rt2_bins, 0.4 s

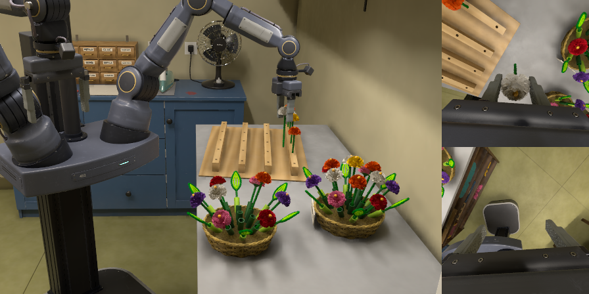R 389 -216 1204, 0 0 -100, 0 -100 0, 110. L 437 515 1050, 7 -4 -100, 94 -34 8, 47. Base. Camera 1312 -613 1512, -67 64 -38, 69 73 2

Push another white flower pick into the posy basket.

0 128 128 128 128 128 128 0 143 57 147 119 117 123 168 128 128 128
